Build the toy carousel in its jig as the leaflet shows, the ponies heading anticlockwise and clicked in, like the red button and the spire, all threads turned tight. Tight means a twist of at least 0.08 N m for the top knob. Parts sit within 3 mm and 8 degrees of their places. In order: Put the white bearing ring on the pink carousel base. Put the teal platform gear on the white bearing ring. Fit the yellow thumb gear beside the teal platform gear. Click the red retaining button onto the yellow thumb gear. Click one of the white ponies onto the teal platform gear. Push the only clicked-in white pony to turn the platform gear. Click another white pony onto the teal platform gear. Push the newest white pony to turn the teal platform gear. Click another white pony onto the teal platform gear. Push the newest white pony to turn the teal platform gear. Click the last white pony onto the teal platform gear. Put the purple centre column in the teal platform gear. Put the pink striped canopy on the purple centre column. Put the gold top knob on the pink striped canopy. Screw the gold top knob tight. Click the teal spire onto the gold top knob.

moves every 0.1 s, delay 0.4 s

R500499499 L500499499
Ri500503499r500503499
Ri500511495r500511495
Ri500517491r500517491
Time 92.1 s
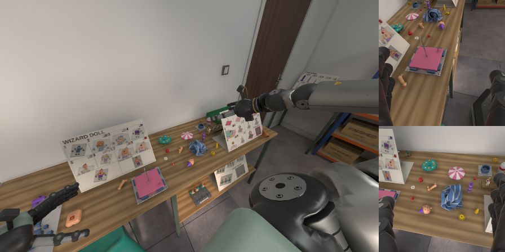C535 R540576381440554560572502570126t500425645i523574647m500574647r477574647e614512272 L412611288563542566567515427126t500576645i523426647m500426647r477426647e375595166 E460535

Ri500521487r500521487
Ri500516489r500516489
Ri500511492r500511492
Ri500507495r500507495
hold
Ri500502498r500502498
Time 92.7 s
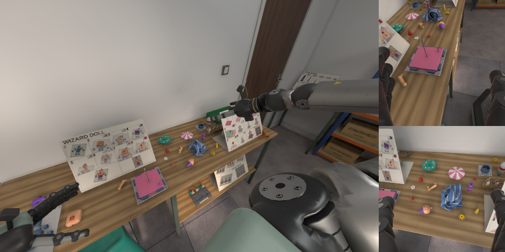C535 R540576381440554560572502570126t500424645i523595635m500574647r477595635e614512272 L412611288563542566567515427126t500576645i523426647m500426647r477426647e375595166 E460535

Rt500504500m500496500
R501498498t500507500m500493500
Rt500510500m500490500
R500498499t500511500m500490500
Rt500509500m500490500
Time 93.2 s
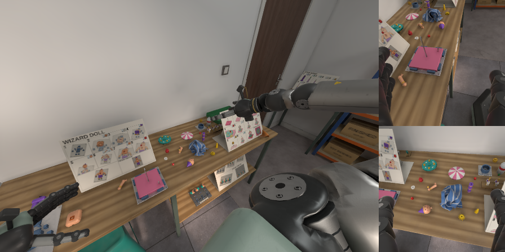C535 R540576381440554560572502570126t500425645i523600631m500573647r477600631e614512272 L412611288563542566567515427126t500576645i523426647m500426647r477426647e375595166 E460535

Rt500508499m500490499
Rt500506499m500489499
Rt500506500m500489500
R501499498t500507500m500489498
R501498497t500508500m500489494
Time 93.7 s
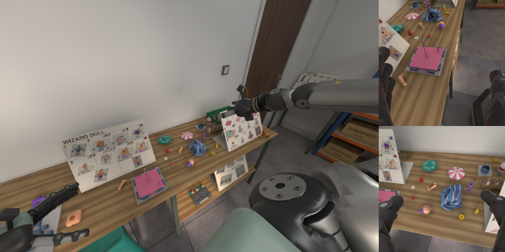C535 R540576381440554560572502570100t500439645i523598633m500557647r477598633e614512272 L412611288563542566567515427126t500576645i523426647m500426647r477426647e375595166 E460535

Rt500509500m500489489
Rt500509499m500490487
Rt500509495m500490490
Rt500509492m500491494
Rt500509490m500497498
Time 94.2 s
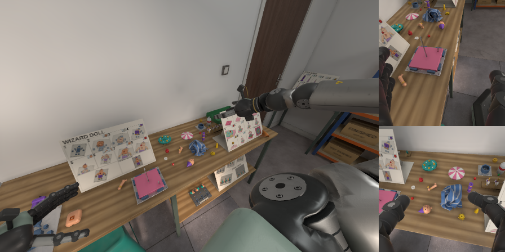C535 R540576381440554560572502570072t500449645i523598633m500538641r477598633e614512271 L412611288563542566567515427126t500576645i523426647m500426647r477426647e375595166 E460535

Rt500509487m500497499 B504496498
Rt500509490m500498500 B512487493
Rt500509494 L501500501 B521476486
Rt500500504i500504497m500494499r500504497 B529467481
Rt500494505i500505496m500500501r500505496 B534460478
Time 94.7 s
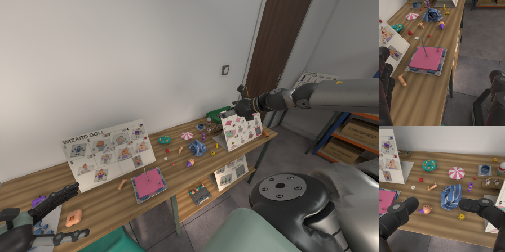C535 R540575381440554560572502570046t500464635i523598633m500528630r477598633e614512272 L412611288563542566567515427126t500576645i523426647m500426647r477426647e375595167 E460535

Rt500497500 B538455475
Rt500502497m500502500 B539455475
Rt500504497m500501500 B538457475
B533462478
Rt500503499 B527469482
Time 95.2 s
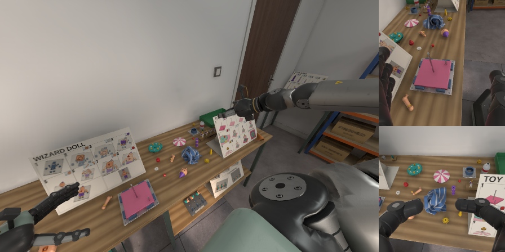C535 R540576381440554559572502570041t500466632i523601630m500525631r477601630e614512271 L412611288563542566567515427126t500576645i523426647m500426647r477426647e375595166 E460535

Rt500503500 B518479488
B510489493
Rt500502500
hold
hold
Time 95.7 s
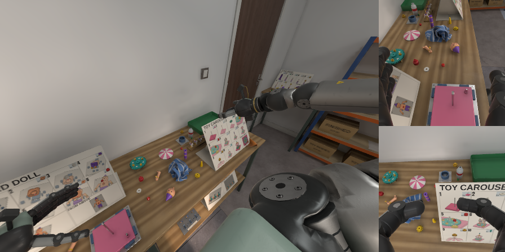C535 R540576380440554559572503570038t500470629i523602630m500526631r477602630e614512269 L412611286563542566567515427126t500576645i523426647m500426647r477426647e374594164 E460535

hold
hold
hold
hold
hold
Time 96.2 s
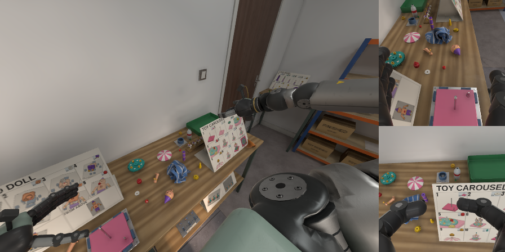C535 R540575381440554560572502570036t500472629i523602630m500526631r477602630e614512272 L412611288563542566567515427126t500576645i523426647m500426647r477426647e375595167 E460535

hold
hold
E510503
E535510
E568519
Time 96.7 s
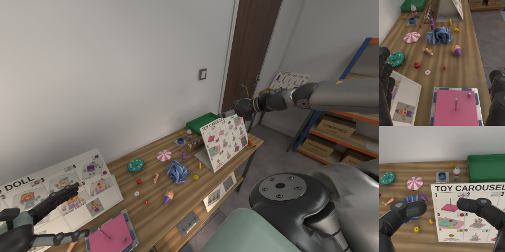C535 R540576381440554560572502570036t500472629i523602630m500526631r477602630e614512272 L412611288563542566567515427126t500576645i523426647m500426647r477426647e375595167 E460535

E597527
E614532
E613531
E594526
E560516
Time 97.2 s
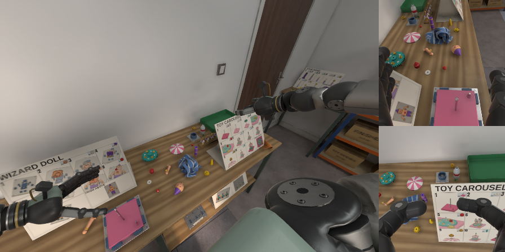C539 R576574368456554572586502551036t500472629i523602630m500526631r477602630e622510244 L429609306576542549548515414126t500576645i523426647m500426647r477426647e365593197 E473539

hold
hold
hold
hold
hold
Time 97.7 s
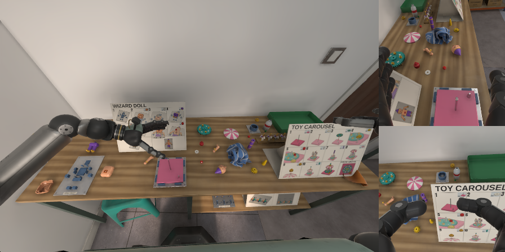C546 R631571320492554584600502508036t500472629i523602630m500526631r477602630e619507189 L473606330590542511505515401126t500576645i523426647m500426647r477426647e367590260 E499546

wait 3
L499500499502500501500
L498501500503501501500
L498502500505502502500
L497503500507502503500
L496504500509503504500
L495504501510504504500
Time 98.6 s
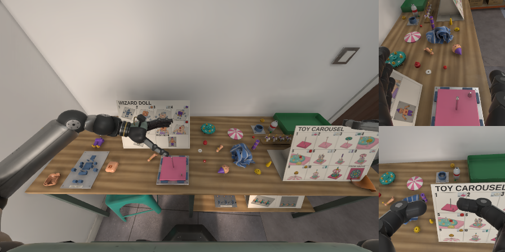C546 R632571319493554584600502507036t500472629i523602630m500526631r477602630e618507187 L474606330590543510503517402126t500576645i523426647m500426647r477426647e367589262 E500546

L494505501511504505500e496492500
L493506502513504506500e495490499
L492506502515505507500e496491499
L490507502516507508500e496491499
L489508502517508509500e495489499
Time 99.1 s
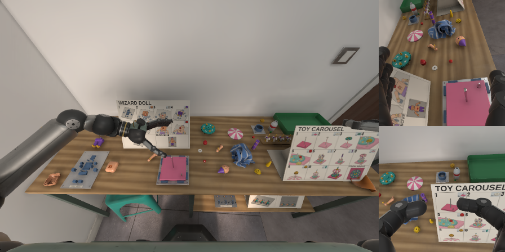C546 R632571319493554584600502507036t500472629i523602630m500526631r477602630e618507187 L471609331587547512495534406126t500576645i523426647m500426647r477426647e366587261 E500546

L488509503518508510500e495489498
L487508503519509510500e495490497
L484509503520510511500e495489497
L483510503521511512500e495488497
L482510503521512513500e494487495
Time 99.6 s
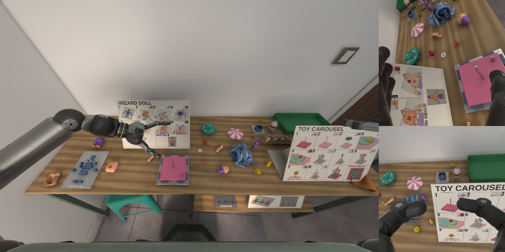C546 R632571319493554584600502507036t500472629i523602630m500526631r477602630e618507187 L466614333581556517476558422126t500576645i523426647m500426647r477426647e363581261 E500546

L480509503521512514500e495487496
L478509504522513516500e495488495
L476509503522515516500e495487494
L475509503522516517500e494485492
L473509503521516518500e495488492
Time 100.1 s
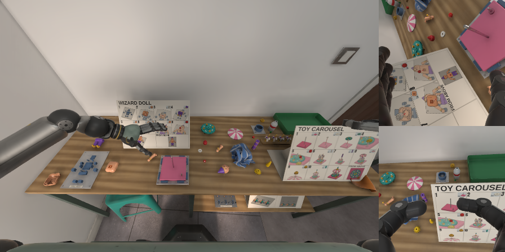C546 R632571319493554584600502507036t500472629i523602630m500526631r477602630e618507187 L456620336571566525446573458126t500576645i523426647m500426647r477426647e360574258 E500546

L472509502521517519500e495488491
L471508501520518520500e495488490
L469507500519519521500e495487489
L468507500518520521500e495487488
L467507499518520522500e496488488
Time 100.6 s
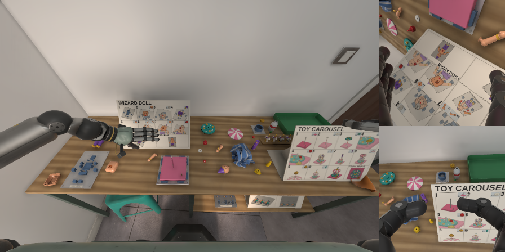C546 R632571319493554584600502507036t500472629i523602630m500526631r477602630e618507187 L442625338556575534419558507126t500576645i523426647m500426647r477426647e357567253 E500546

L466506498517520523500e496489486
L466505497515521523500e496489487
L465505496514521524500e497490486
L466504495512521524500e497491486
L467504494510521523500
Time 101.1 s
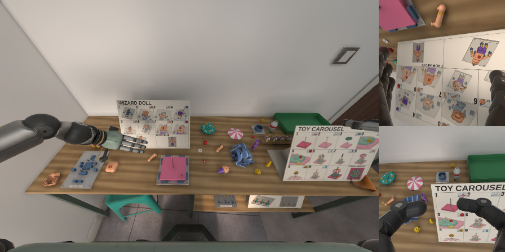C546 R632571319493554584600502507036t500472629i523602630m500526631r477602630e618507187 L424629338538582543415512552126t500576645i523426647m500426647r477426647e355560246 E500546

L467503493509520523500
L467503492508520523500
L468503491507520523500
L469503489505520523500e499496484
Re500503499 L470503488504520523500e499498484
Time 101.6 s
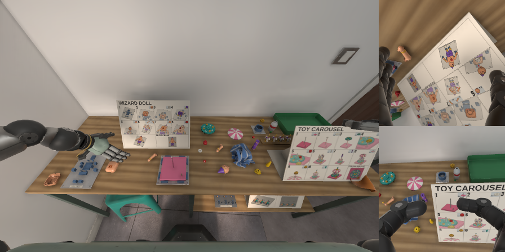C546 R632571319493554584600502507036t500472629i523602630m500526631r477602630e619507188 L404632336519585549449466579126t500576645i523426647m500426647r477426647e353555238 E500546

L472502488503519522500e499497483
L474501489502518521500e500497484
L474504486500518521500e500499484
L475502486500517520500e500500483
L478502486499516518500e500500484
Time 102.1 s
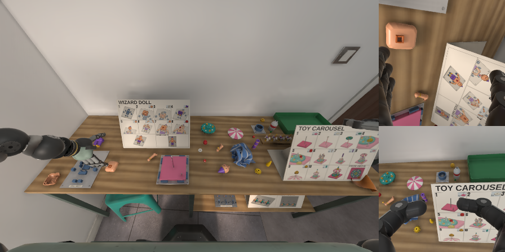C546 R632570319493554584600502507036t500472629i523602630m500526631r477602630e619507187 L387633331502585553500447585126t500576645i523426647m500426647r477426647e353552228 E500546

L479503486498515518500e501501486
L480503487498514517500e501500487
L483503487497514515500e501501487
L484502487497513514500e501500487
L486502488497512514500e501501489
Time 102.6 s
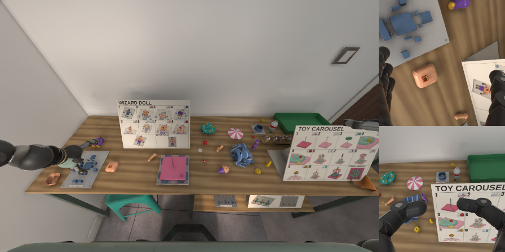C546 R632570319493554584600502507036t500472629i523602630m500526631r477602630e619508188 L373636324488584553545457578126t500576645i523426647m500426647r477426647e353552220 E500546

L488504487496511513500e502504490
L489503489497510511500e501503489
L490502490497509510500e503501491
L492502490497508509500e503501492
L493502491497507507500e501502492
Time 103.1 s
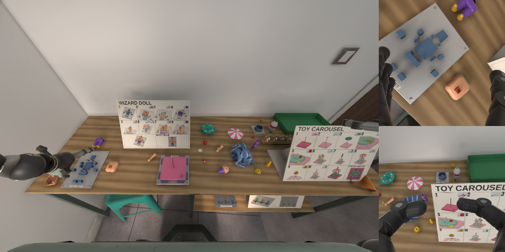C546 R632570319493554584600502507036t500472629i523602630m500526631r477602630e619508188 L365637317478583552572478566126t500576645i523426647m500426647r477426647e354553213 E500546

L494501493497506506500e502502495
L495501494497505506500e501503497
L496501495498504505500
L497501496499503503500
L498501497499502502500
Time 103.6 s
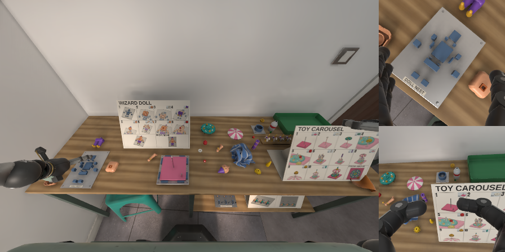C546 R632570319493554584600502507036t500472629i523602630m500526631r477602630e619508188 L360639312473582550583494555126t500576645i523426647m500426647r477426647e355554209 E500546

L499500498
hold
hold
hold
hold
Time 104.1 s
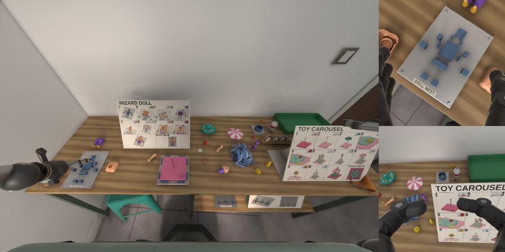C546 R632571319493554584600502507036t500472629i523602630m500526631r477602630e619508188 L359640311471582549586500551126t500576645i523426647m500426647r477426647e355554208 E500546

hold
L501499499
hold
L500499499
hold
L500499499
R498501500
R491506502499499500500
R482513505498497499500
R472520509497495499500
R466525511496494499500
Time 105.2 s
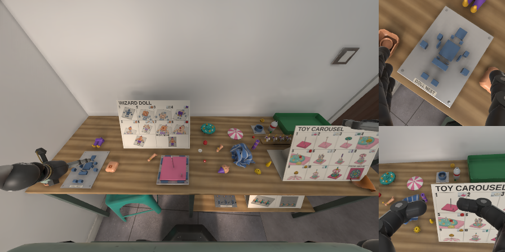C546 R632571319493554584600502507036t500472629i523602630m500526631r477602630e619508188 L359639310471582549586500551126t500576645i523426647m500426647r477426647e356554208 E500546

R462527512495494499500
R460528512495494498500
R461527511496494498500
R461527511496494499500
R461527512495494498500
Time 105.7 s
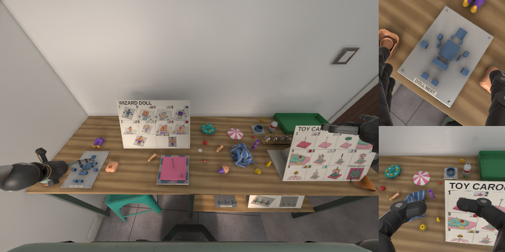C546 R618581324487559580599501515036t500472629i523602630m500526631r477602630e625508197 L359639310471582549586500551126t500576645i523426647m500426647r477426647e356554208 E500546

R461528512495494498500
R461528512496494498500
R462526511496494498500
R466523509497494498500
R471520508497495498500
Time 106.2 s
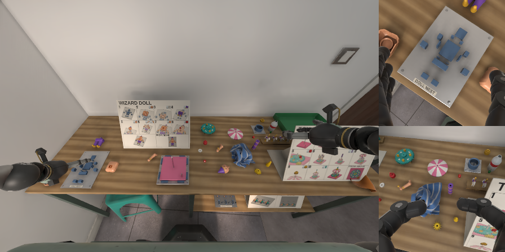C546 R596596331481566573597499526036t500472629i523602630m500526631r477602630e636517217 L359639310471582549586500551126t500576645i523426647m500426647r477426647e356554208 E500546

R475517507497496499500
R480514505498497499500
R484512504499498499500e495580521
R484512504498498499500e490564523
R482512504498497498500
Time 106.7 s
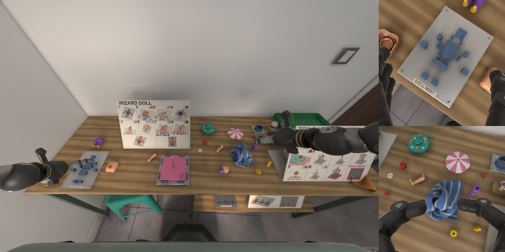C546 R577610336476571566593498536036t500472629i523602630m500526631r477602630e644545236 L359639310471582549586500551126t500576645i523426647m500426647r477426647e356554207 E500546

R476516507498496498500
R467523510497495498500e476541540
R461527512496494497500e476528545
R460527512496494497500e477515544
R461527511496494497500e476512540
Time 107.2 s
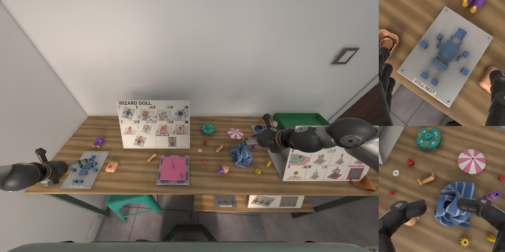C546 R567617340474574562591497541036t500472629i523602630m500526631r477602630e639579248 L359640310471582549586500551126t500576645i523426647m500426647r477426647e356554207 E500546

R460527511497494497500e474511538
R461527511497494497500e472511535
R461527511497494497500e470509534
R461528512497494497500e467511531
R461528512497494497500e465509530
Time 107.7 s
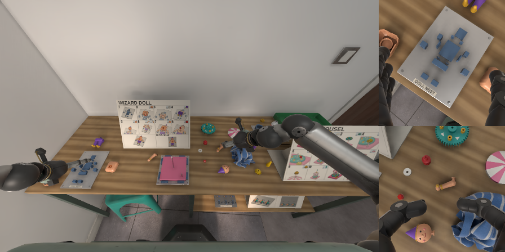C546 R545632346472580553586496552036t500472629i523602630m500526631r477602630e626589271 L359639310471582549586500551126t500576645i523426647m500426647r477426647e356554207 E500546

R463527510497495497500e471494532
R467528509498496497500e476480533
R479526506499497498500e484478525
R493521501e494483513
R501513499e500490505
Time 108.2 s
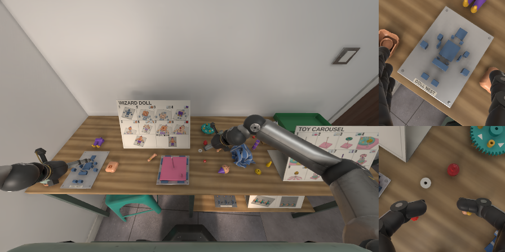C546 R524648353471585545579494561036t500472629i523602630m500526631r477602630e609592289 L359639310471582549586500551126t500576645i523426647m500426647r477426647e356554207 E500546

hold
hold
hold
hold
hold
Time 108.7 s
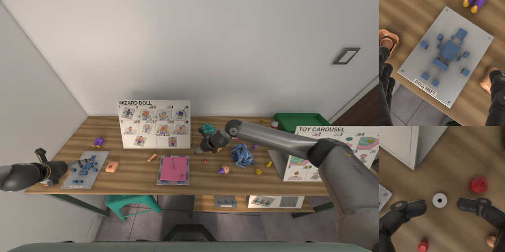C546 R516659355472586542576493564036t500472629i523602630m500526631r477602630e605584296 L359639310471582549586500551126t500576645i523426647m500426647r477426647e356554206 E500546

hold
R502500499
hold
hold
R501500499
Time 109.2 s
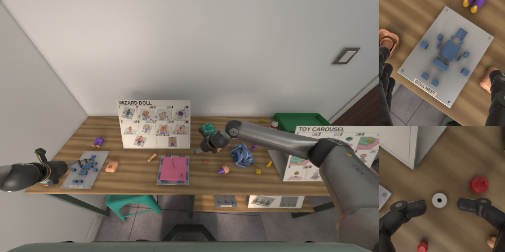C546 R516659355472586542576493564036t500472629i523602630m500526631r477602630e605584296 L359639310471582549586500551126t500576645i523426647m500426647r477426647e356554206 E500546

R501506499e499495503
R500512499e496492506
R499513499e495493506
R499513499e495495505
R501512499e496496504
R502509499e497497503
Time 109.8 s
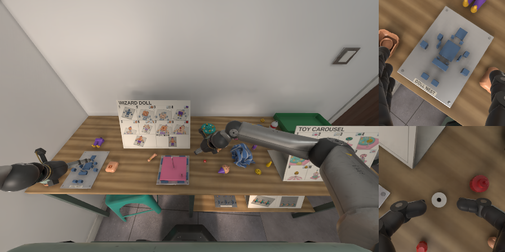C546 R516662355472586542576493564036t500472629i523602630m500526631r477602630e605583297 L359639310471582549586500551126t500576645i523426647m500426647r477426647e356554207 E500546

hold
R501501499r500501499
Rr500501499
R501501499499500500500
hold
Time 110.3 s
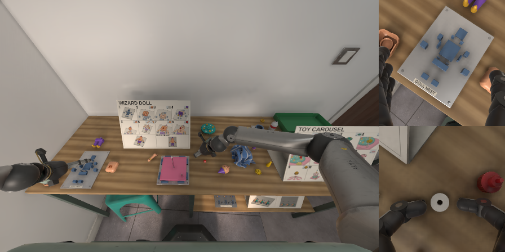C546 R516668356472586542576493564036t500472629i523602630m500526631r477602630e603581299 L359640310471582549586500551126t500576645i523426647m500426647r477426647e356554207 E500546

hold
Rt500501500m500498500
Rt500504500m500495500
Rm500495500
Rt500504500m500495500
Rt500503500m500495500
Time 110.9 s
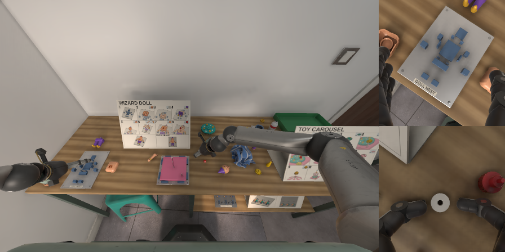C546 R516668356473587542576493564035t500473629i523602630m500526631r477602629e603581299 L359640310471582549586500551126t500576645i523426647m500426647r477426647e356554207 E500546

Rt500503500m500495500
Rt500503500m500495500
Rt500503500m500495500
Rt500504500m500495500
Rt500504500m500495500
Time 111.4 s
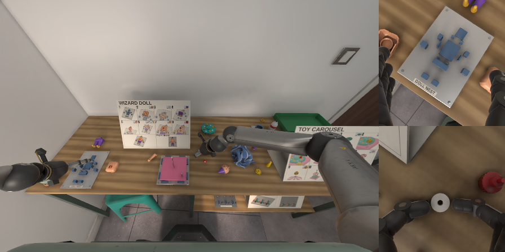C546 R516668356473587542576493564023t500477629i523602630m500518631r477603629e603581299 L359640310471582549586500551126t500576645i523426647m500426647r477426647e356554207 E500546

Rt500500499m500498499
Rt500502499i500499501m500495497r500498501
Rt500502498i500496503m500494496r500495504
Rt500504499i500494505m500493497r500493506
Rt500505498i500493505m500493497r500492507
Ri500494505r500491507
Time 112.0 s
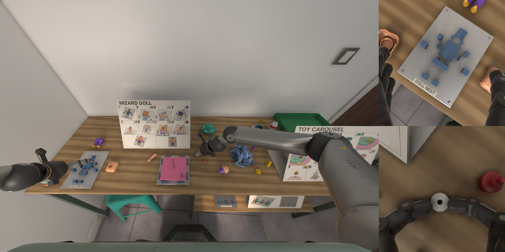C546 R516668356473587542576493564017t500479629i523602630m500514631r477602629e603581299 L359640310471582549586500551126t500576645i523426647m500426647r477426647e356554207 E500546

Ri500493505r500491507
R500499498i500493504r500492506
R500491498
R500481498i500495503
R500470497t500504498i500493504m500494497r500493505
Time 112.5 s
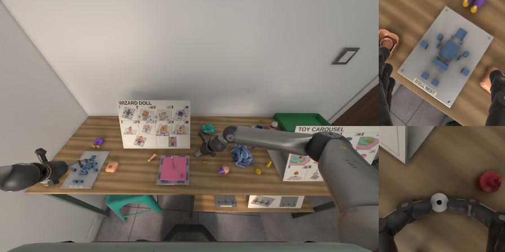C546 R516668356474587542576492564017t500479629i523594637m500514631r477600632e603581299 L359640310471582549586500551126t500576645i523426647m500426647r477426647e356554207 E500546

R500463494t500503499i500495503m500496498r500494504
R499461490i500500499r500497502
R498461486i500505497r500501499
R498463480t500503498m500496498
R498464475500501500500m500495498r500501499
